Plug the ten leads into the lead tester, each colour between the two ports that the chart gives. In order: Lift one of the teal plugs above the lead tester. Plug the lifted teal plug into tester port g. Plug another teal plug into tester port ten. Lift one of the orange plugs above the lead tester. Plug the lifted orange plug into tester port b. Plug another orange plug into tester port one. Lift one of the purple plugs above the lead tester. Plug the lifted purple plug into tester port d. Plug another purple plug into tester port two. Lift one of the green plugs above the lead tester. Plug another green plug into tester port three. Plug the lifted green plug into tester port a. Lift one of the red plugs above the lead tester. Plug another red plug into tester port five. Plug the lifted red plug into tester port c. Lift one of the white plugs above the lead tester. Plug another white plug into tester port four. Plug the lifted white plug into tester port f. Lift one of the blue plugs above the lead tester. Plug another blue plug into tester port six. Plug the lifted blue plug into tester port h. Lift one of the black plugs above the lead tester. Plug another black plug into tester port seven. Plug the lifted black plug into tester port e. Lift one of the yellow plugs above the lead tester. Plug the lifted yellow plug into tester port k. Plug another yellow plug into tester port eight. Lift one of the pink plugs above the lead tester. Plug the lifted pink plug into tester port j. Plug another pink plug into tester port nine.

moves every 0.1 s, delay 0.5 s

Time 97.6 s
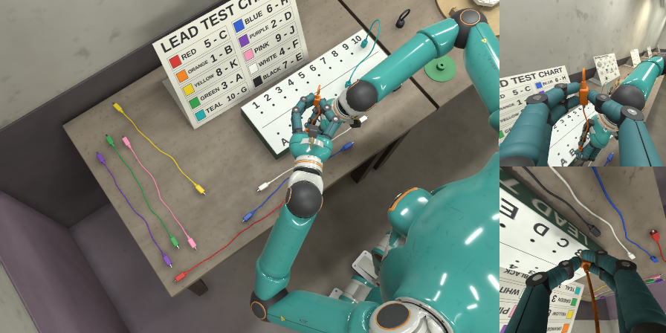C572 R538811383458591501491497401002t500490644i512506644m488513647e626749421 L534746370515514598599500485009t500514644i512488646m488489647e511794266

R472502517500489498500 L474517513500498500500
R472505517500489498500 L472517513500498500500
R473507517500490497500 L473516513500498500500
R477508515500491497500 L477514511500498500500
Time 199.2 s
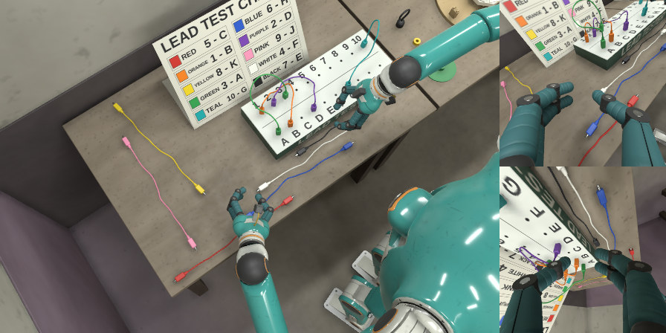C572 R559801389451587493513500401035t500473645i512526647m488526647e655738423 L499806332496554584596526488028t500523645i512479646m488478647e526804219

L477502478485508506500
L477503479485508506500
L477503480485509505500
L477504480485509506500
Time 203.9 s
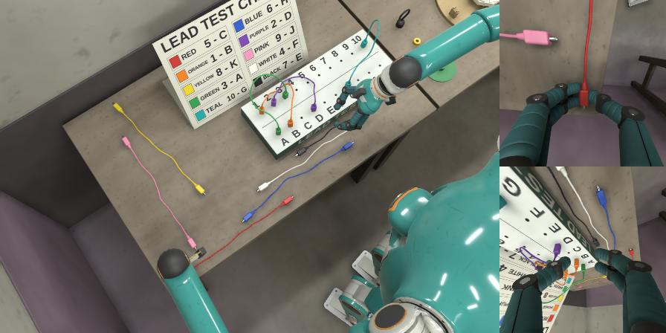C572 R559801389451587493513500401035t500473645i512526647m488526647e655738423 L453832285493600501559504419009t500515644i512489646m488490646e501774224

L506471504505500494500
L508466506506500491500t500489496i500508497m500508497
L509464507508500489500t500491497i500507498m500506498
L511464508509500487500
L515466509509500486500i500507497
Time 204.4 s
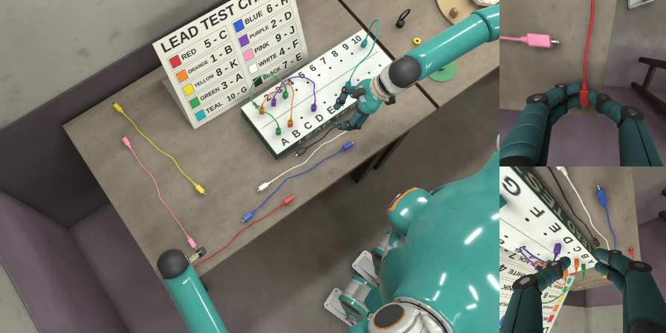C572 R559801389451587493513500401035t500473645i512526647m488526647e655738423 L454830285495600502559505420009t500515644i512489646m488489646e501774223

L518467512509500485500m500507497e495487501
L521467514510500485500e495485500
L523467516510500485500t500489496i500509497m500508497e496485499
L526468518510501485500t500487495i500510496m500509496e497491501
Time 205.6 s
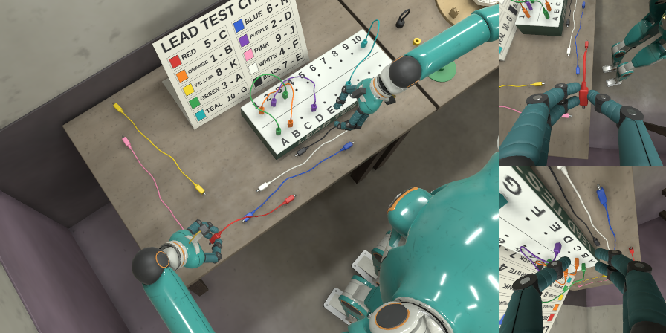C572 R559801389451587493513500401035t500473645i512526647m488526647e655738423 L479786303547579540561503421009t500515645i512489646m488489646e497763225

L530472521510500486500t500491496i500508497m500507497
L527471519510500487500t500489495i500509496m500508497
L522468516509499488500t500490496m500507497e503513513
L518465514507499489500t500491497i500508497m500506498
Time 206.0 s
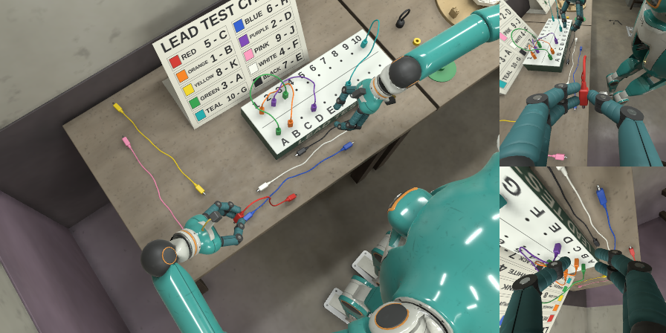C572 R559801389451587493513500401035t500473645i512526647m488526647e655738423 L493774313563560550562501421009t500514645i512489646m488489646e497767228

R501501500 L516465515506499491500
R501502499500498499500 L515469518506498493500
R502503498500496499500 L518476524505498495500
R502504497501495499500 L521484530503499496500
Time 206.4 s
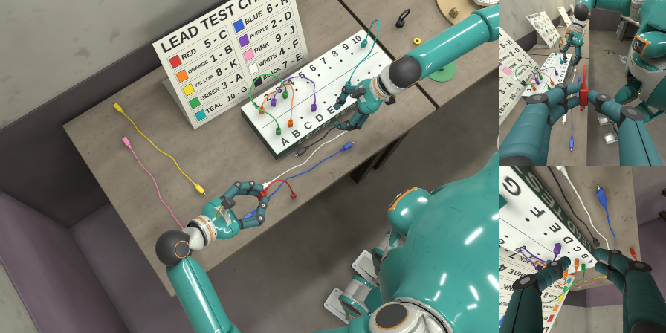C572 R559801389451587493513500401035t500473645i512526647m488526647e655738423 L505761322572538557562501422009t500515645i512489646m488489646e498773232

R503506497501494498500 L522492537502499497500
R503507496500492498500 L523498542502499497500
R503507496500492498500 L522501543502499497500t500490496m500507498
R504507496501492497500 L520501542502499498500t500489495i500509496m500509497
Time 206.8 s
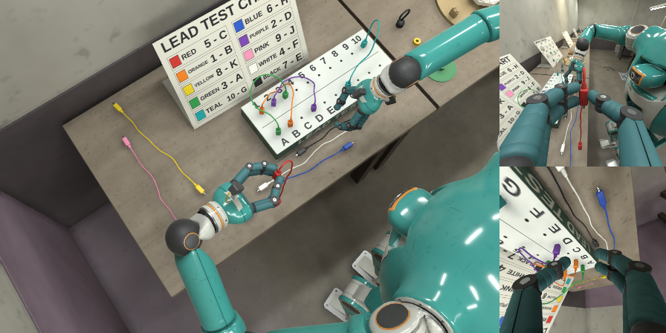C572 R559801389451587493514500401035t500473645i512526647m488526647e655738423 L512748328575525562564500423009t500515645i512489646m488489646e498775238

R503506497501493498500 L519500537502499499500t500487494i500511495m500510496
R502504498500495498500 L517499531501499499500t500486494
R502503498500497499500 L514500526501499499500
R500502499500498499500 L512500522501499499500t500491497i500508497m500506498
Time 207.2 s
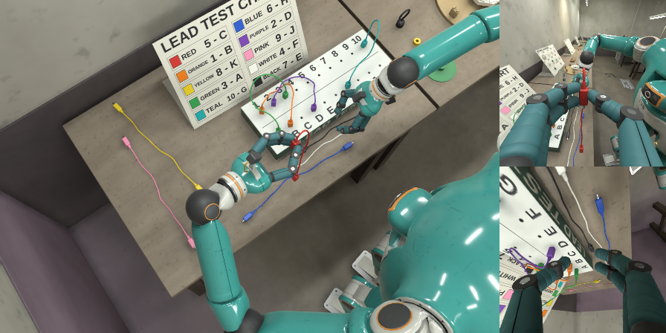C572 R560804387454588488525500403035t500473645i512526647m488526647e654738423 L522743346575519563564500424009t500515645i512489646m488489646e497776250

L510500518
R500500500500500500500 L508500514
L505500509t500491496
L503500505501499499500
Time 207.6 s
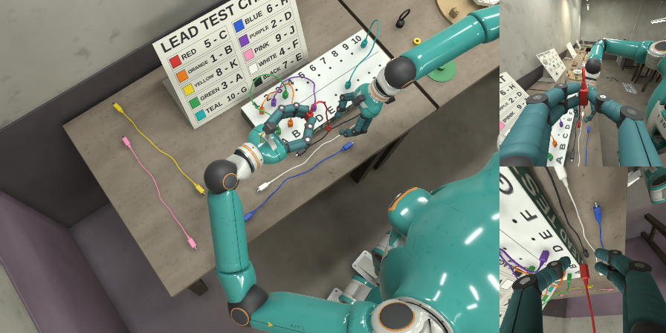C572 R562806386459590485534500406035t500473645i512526647m488526647e654739423 L530743362575516564565500424008t500514645i512489646m488489646e499776263

L502500503
hold
hold
hold
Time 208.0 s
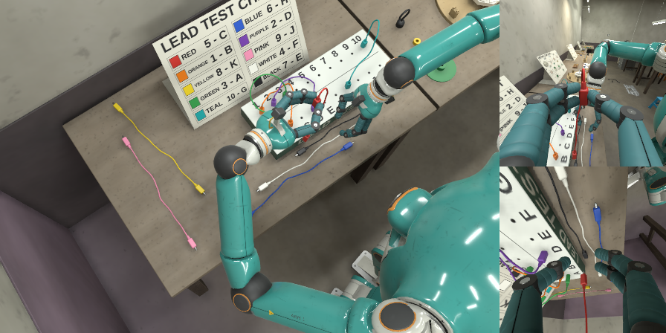C572 R562807385459590485535500406035t500473645i512526647m488526647e653739423 L534743369575515565565500424009t500515645i512489646m488489646e501776270

hold
hold
hold
hold
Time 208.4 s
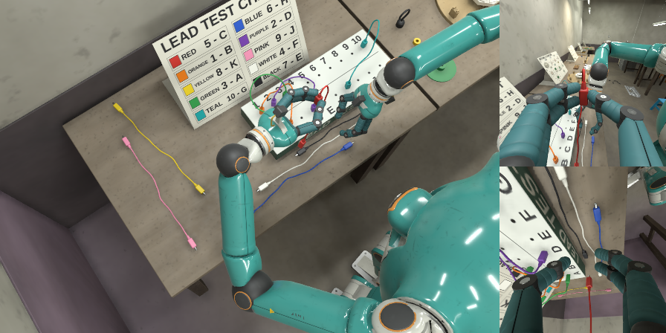C572 R562807385459590485535500406035t500473645i512526647m488526647e653739423 L534743370574514565566500425009t500515645i512489646m488489646e501777271

hold
hold
hold
hold
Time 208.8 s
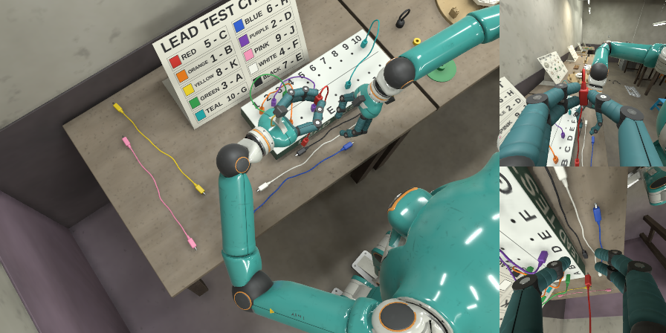C572 R562807385459590485535500406035t500473645i512526647m488526647e653739423 L534743370574514565566500425009t500515645i512489646m488489646e501777271

hold
hold
hold
hold
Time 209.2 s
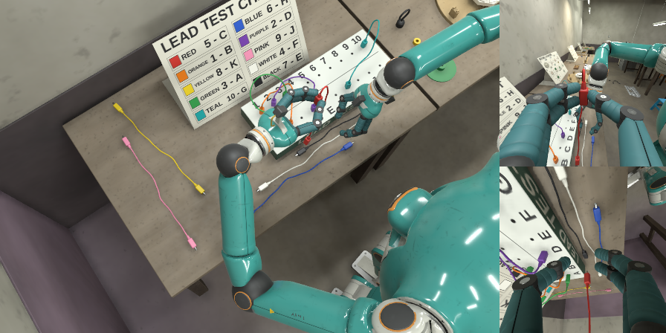C572 R562807385459590485535500406035t500473645i512526647m488526647e653739423 L534743370574514565566500425009t500515645i512489646m488489646e501777271

hold
hold
hold
hold
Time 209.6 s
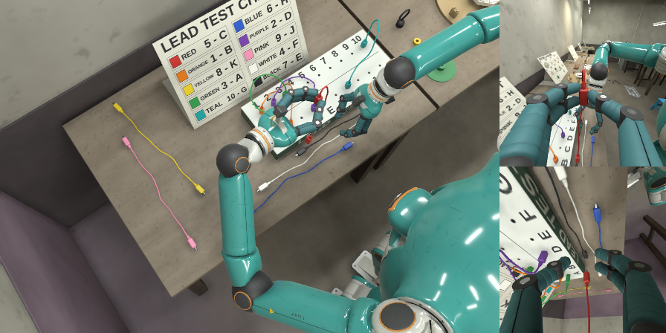C572 R562807385459590485535500406035t500473645i512526647m488526647e653739423 L534743370574514565566500425009t500515645i512489646m488489646e501777271

hold
hold
hold
hold
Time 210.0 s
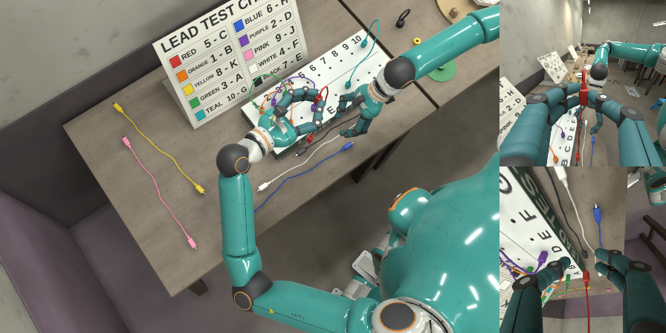C572 R562807385459590485535500406035t500473645i512526647m488526647e653739423 L534743370574514565566500425009t500515645i512489646m488489646e501777271

hold
hold
hold
hold
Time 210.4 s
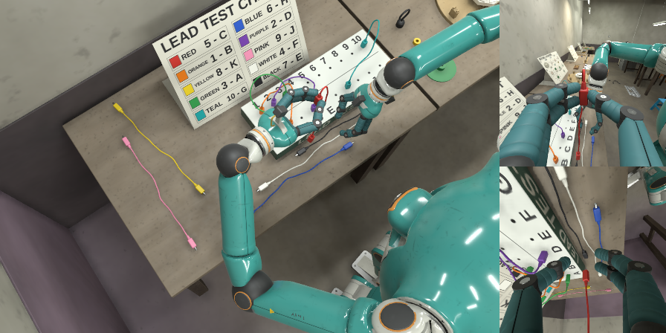C572 R562807385459590485535500406035t500473645i512526647m488526647e653739423 L534743370574514565566500425009t500515645i512489646m488489646e501777271

hold
hold
hold
hold
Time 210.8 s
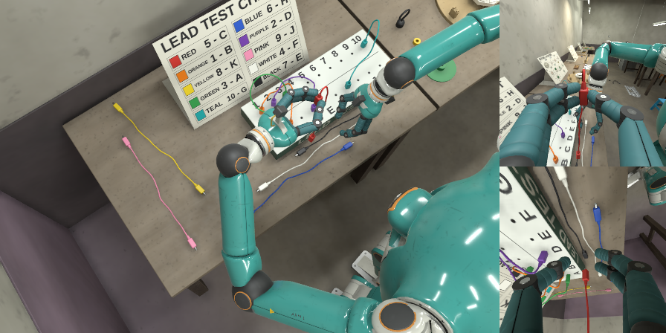C572 R562807385459590485535500406035t500473645i512526647m488526647e653739423 L534743370574514565566500425009t500515645i512489646m488489646e501777271

hold
hold
hold
R498500499
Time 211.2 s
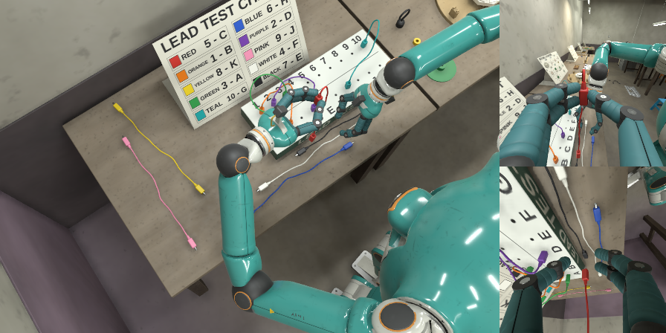C572 R562807385459590485535500406035t500473645i512526647m488526647e653739423 L534743370574514565566500425009t500515645i512489646m488489646e501777271

R495501498500499499500
R489503497
R483505495501498498500t500501500i500499500
R478506493501498497500t500504499i500497499m500497499
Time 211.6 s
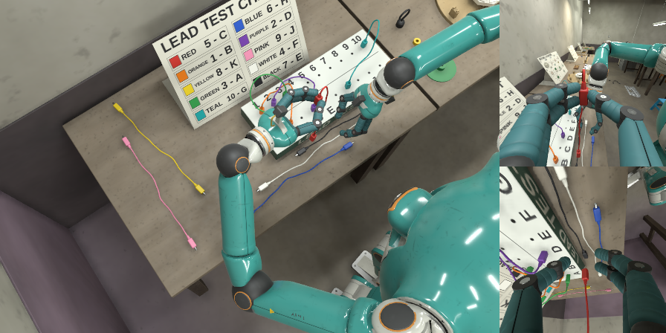C572 R562807385459590485535500406035t500473645i512526647m488526647e653739423 L534743370574514565566500425009t500515645i512489646m488489646e501777271

R475506492501498497500t500503500i500497500m500497500
R475506491t500503500i500498500
R476504491500499499500t500507498i500494499m500495499
R479503492t500501500i500499500m500499500e477503497
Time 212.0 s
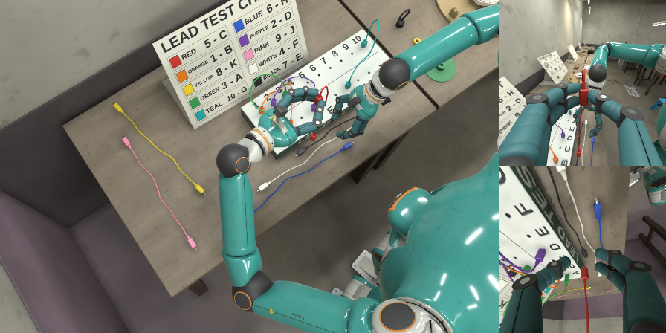C572 R559808384460590484536499407035t500473645i512526647m488526647e650741424 L534743370574514565566500425009t500515645i512489646m488489646e501777271

R484502493t500505499i500496499m500496499
R490501495t500499501i500500501m500499501
R494501497t500502500i500498500m500498500
Rt500498501i500500501m500500501
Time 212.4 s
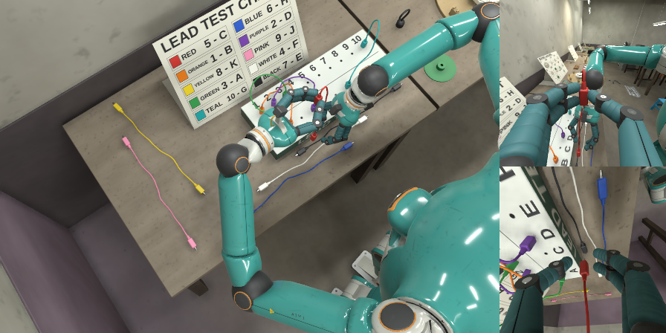C572 R548810380464592484538499408029t500477645i512523646m488523646e637745423 L534743370574514566566500425009t500515645i512489646m488489646e501777271

hold
Rt500499500
Ri500499500m500499500
Rt500504500i500495500m500496500
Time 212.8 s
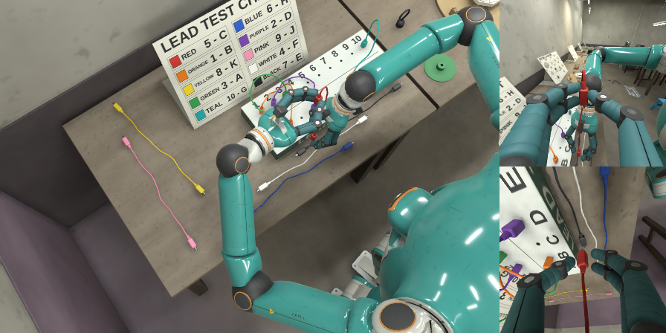C572 R542811378465592484539499408023t500480645i512520646m488520646e629747422 L534743370574514565566500425009t500515645i512489646m488489646e501777271

Ri500494500m500495500
Rm500495500
Rt500504501i500494500m500495500
Rt500504500i500494500m500495500
Rt500505500i500494500m500495500
Rt500501500i500499500m500494500
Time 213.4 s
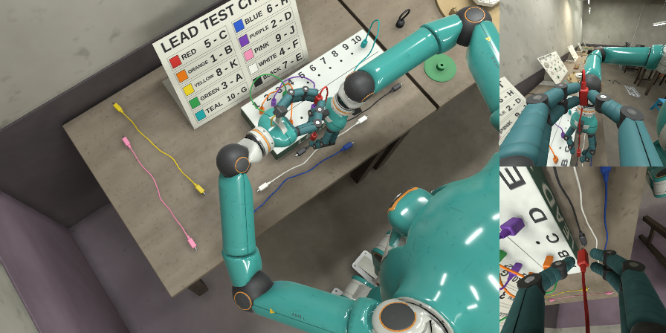C572 R542811378464592484538499408020t500481645i512518647m488518647e628747422 L534743370574514565566500425009t500515645i512489646m488489646e501777271

Ri500499499m500494500
Rm500494500
Rt500505498i500494498m500498499
Rt500512495i500489496m500495496
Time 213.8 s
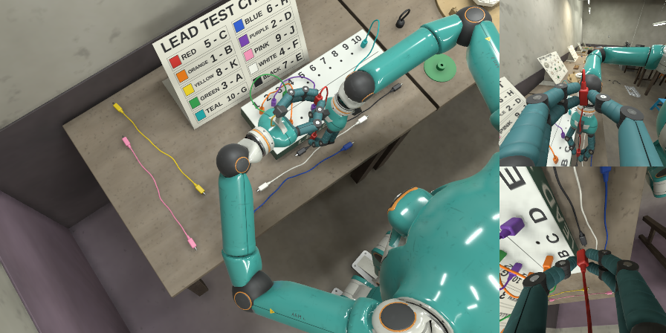C572 R542811378464592484538499408010t500485646i512512647m488512647e628747422 L534743370574514565566500425009t500515645i512489646m488489646e501777271

Rt500517492i500485494m500492494
Ri500484494m500492496
Rt500514494i500483493m500495498
Ri500482492
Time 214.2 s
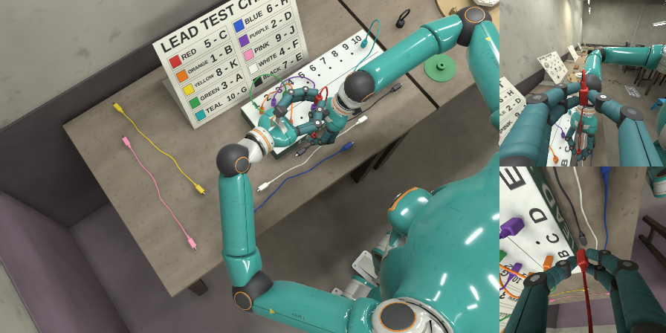C572 R542811378464592484538499408007t500485646i512512647m488506647e628747422 L534743370574514565566500425009t500515645i512489646m488489646e501777271

Rt500508497i500485494m500500501
hold
R500499500
Rm500499499
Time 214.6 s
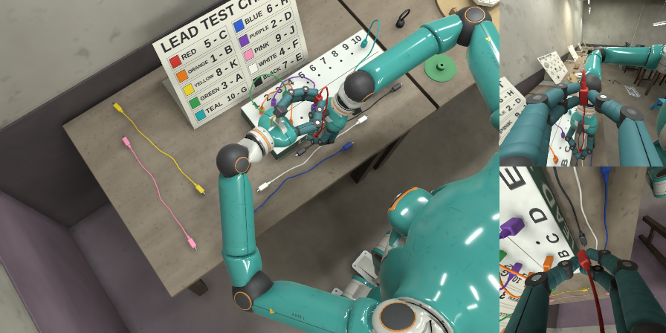C572 R542811378464592484538499408001t500489644i512512648m488502643e628747422 L534743370574514565566500425009t500515645i512489646m488489646e501777271

hold
hold
R500497502 L499502500500499500500
R500493505 L499505501500498500500
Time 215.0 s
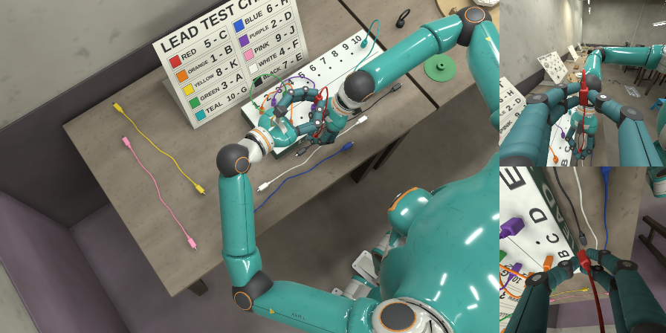C572 R542811378464592484538499408001t500489645i512512648m488502645e628747422 L534743370574514565566500425009t500515645i512489646m488489646e501777271

R499486511499500498500 L499509502499495500500
R499480515498500497500 L499513503499492500500
R499475518497500497500 L497516504500490501500
R500474521497500496500 L496519504499489501500
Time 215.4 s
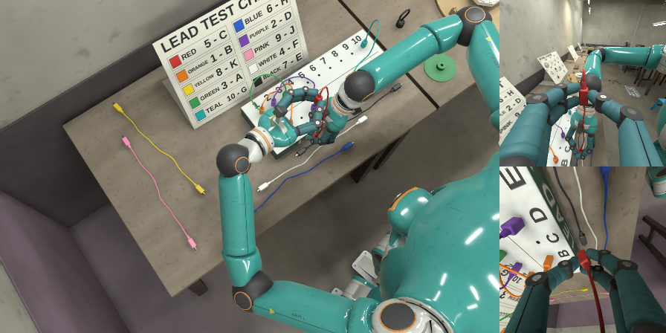C572 R542811378464592484538499408001t500489645i512512648m488502644e628747422 L534743370574514565566500425009t500515645i512489646m488489646e501777271

R500480527498500496500 L495520505499488500500
R499488531498500496500 L495520505499488500500
R498495534497500496500 L496520505499489500500e500507486
R498497536497500496500 L496520506499489501500
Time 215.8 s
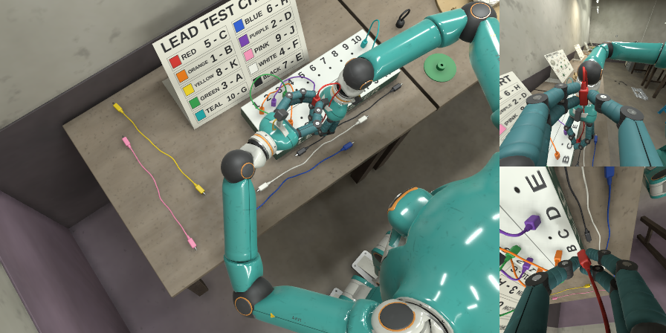C572 R542805382467593483538497408001t500489645i512512648m488502644e629744422 L534746371569514571571500430009t500515645i512489646m488489646e502779268

R498498536498500496500 L496521506499488501500
R497497535498500496500 L497520505500488501500
R497499535498500496500 L497524505500489500500
R497498535498500496500e486498497 L497527505499490500500
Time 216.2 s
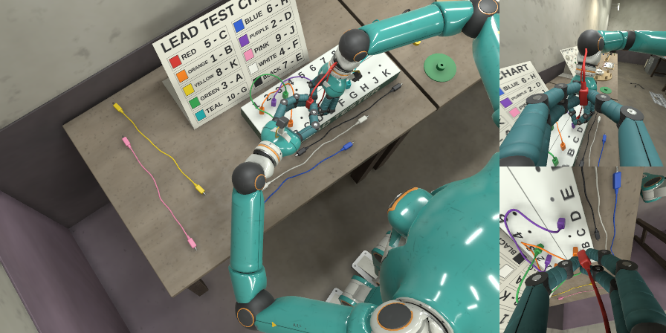C572 R541796395473594479538490408001t500489645i512512648m488502644e631740422 L531756374554516582584499445009t500515645i512489646m488489646e503784262

R497499533498500496500t500508497i500484493e484497496 L498530504499490500500
R498502529498500497500 L498532504500490500500
R499514520499500498500 L498534504500490501500
R501525511 L498533503499490501500
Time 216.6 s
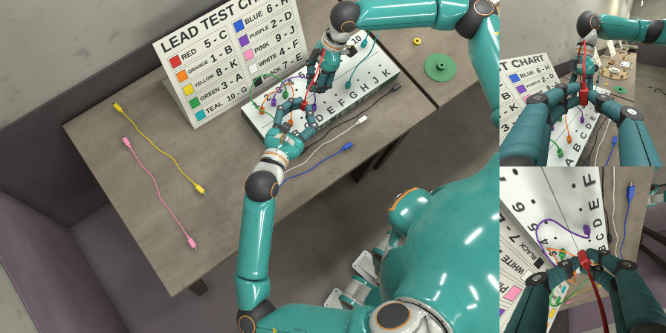C572 R540795410478594474537484409001t500489645i512512648m488502644e628740422 L529765377539517590592500460009t500515645i512489646m488489646e504787257

R502530505 L498530503499491500500
R503528502 L498526503499492500500i500507497m500507497
R502523501 L498522503499493500500
R501518501t500509496i500484492 L498517502500494500500
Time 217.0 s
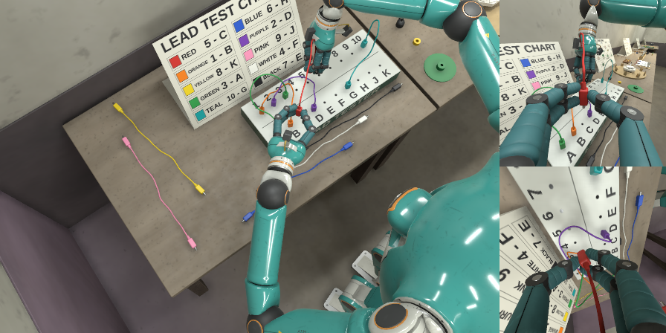C572 R539796424483594471537479409001t500489645i512512648m488502644e622740420 L528779379525518595597500474009t500515645i512489646m488489646e509794254

R500512501i500483492 L498511501500496500500
R500508500t500510496 L499507501
hold
R500501500 L500501500
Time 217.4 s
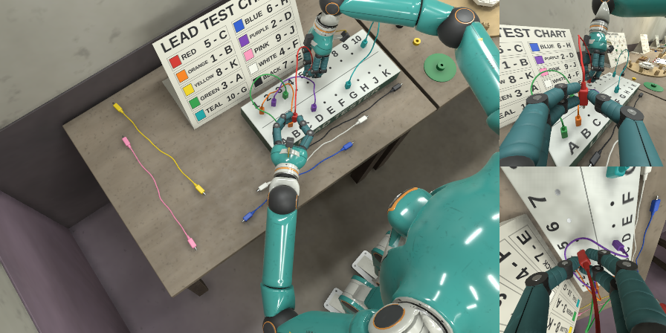C572 R540808425484594471536479409001t500489645i512512648m488502644e620746420 L527791380513519597599500487009t500515645i512489646m488489646e519804253

Rt500511495i500483492
Ri500482492m500498500
R500500499501500499500
R499502498503500497500t500512495i500482491m500498499
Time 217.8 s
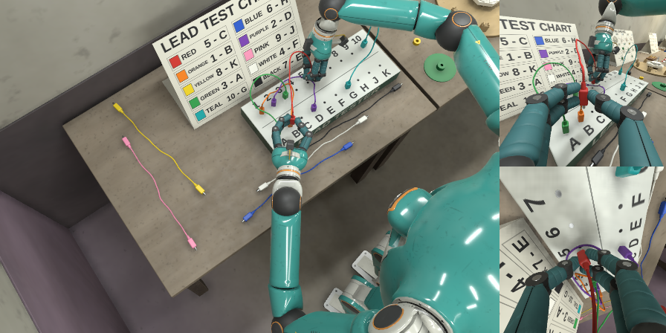C572 R540813426484594471536479409001t500489645i512512647m488502644e620749420 L526796381508519598600500491009t500515645i512489646m488489646e524808253

R498504498506500495500i500481491
R500504501505500496500
R504502506
R507501509e503497501
R507500509e504496502
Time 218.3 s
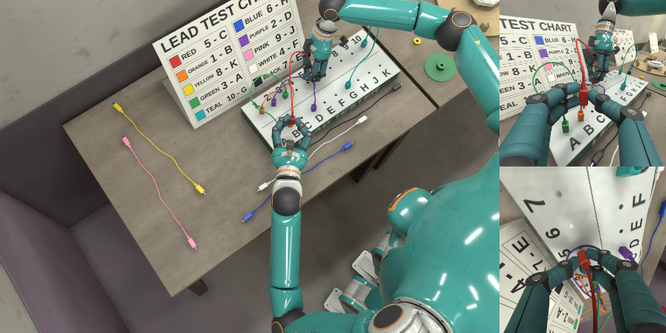C572 R540813426484595472536479409001t500489645i512511647m488502644e620749420 L526796381508519598600500491009t500515645i512489646m488489646e524808253

R502499502
R496500494
R492497491
R493498491
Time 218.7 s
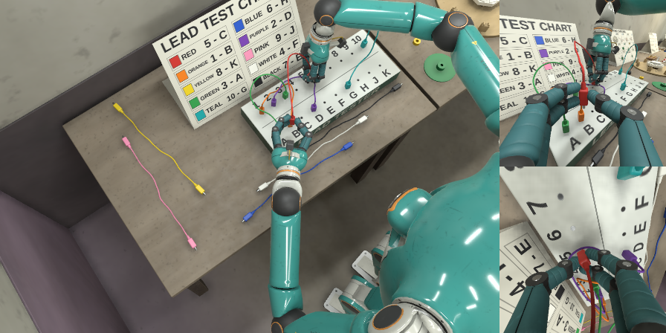C572 R540814426489597478535483408000t500489645i512511647m488502644e618749419 L526796380508519598600500491009t500515645i512489646m488489646e524808253

R496500495
R499502499
hold
hold
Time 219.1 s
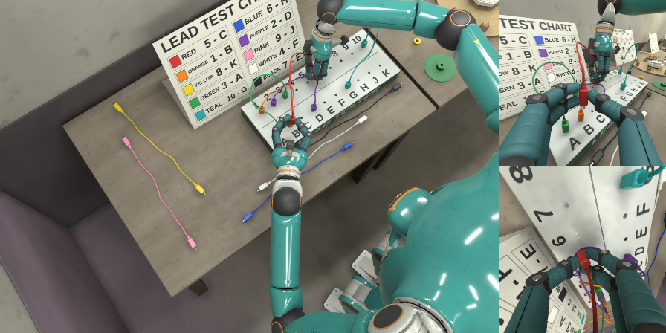C572 R542815428489597478535483408000t500489645i512511647m488501644e619748419 L526796381508519598600500491009t500515645i512489646m488489646e524808253

hold
hold
R500501501
R500504501
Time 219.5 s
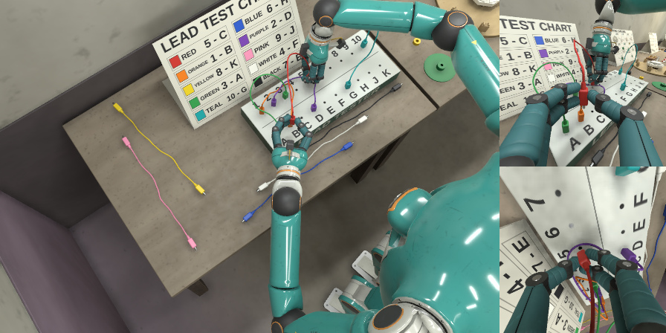C572 R539814425489597478535483408000t500489645i512511647m488501644e618748419 L526795381508519598600500491009t500515645i512489646m488489646e524808253

R500505500
R500503500
hold
Ri500480490
hold
R500501500
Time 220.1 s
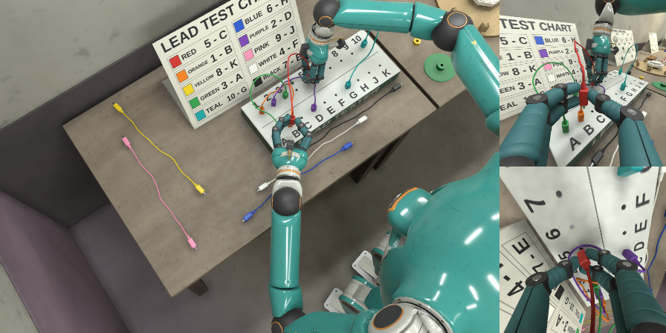C572 R539815425489597478535483408000t500489645i512511647m488501644e617748419 L526795381508519598600500491009t500515645i512489646m488489646e524808253

R500502500
R500504500
R500505500t500514493i500484494m500495498
R500505500
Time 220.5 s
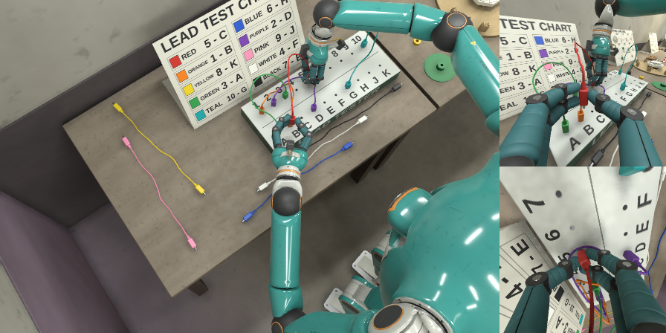C572 R539816425489597478535483408000t500489645i512511647m488501644e617749419 L526795381508519598600500491009t500515645i512489646m488489646e524808253

R500506500
R500506500
R500507500
R500508500
